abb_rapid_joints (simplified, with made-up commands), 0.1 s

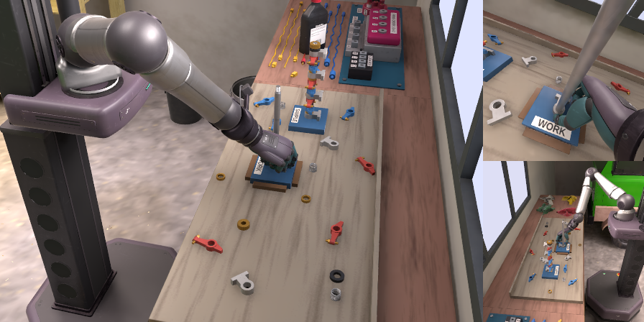R joints 45 70 47 122 14 -29 -42, 487 90 59, 0 38 -93, 100 2 0, 25, tips 15 19 124, 15 73 125, 6 45 63, -10 43 56, -22 42 51. Torso joints 704. Base. Camera 661 -987 864, -20 78 -59, 97 24 0
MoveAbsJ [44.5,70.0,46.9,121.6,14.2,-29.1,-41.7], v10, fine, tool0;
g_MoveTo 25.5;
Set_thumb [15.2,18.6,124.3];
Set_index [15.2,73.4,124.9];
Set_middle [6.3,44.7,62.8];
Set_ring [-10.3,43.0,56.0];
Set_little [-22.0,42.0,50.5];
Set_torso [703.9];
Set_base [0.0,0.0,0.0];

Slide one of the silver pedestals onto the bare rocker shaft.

g_MoveTo 10.4;
Set_thumb [16.2,31.6,122.3];
Set_index [16.2,64.4,123.9];
Set_middle [6.3,44.7,62.7];
Set_ring [-10.4,43.3,55.9];
Set_little [-21.5,41.5,51.3];
Set_base [0.0,0.1,0.0];
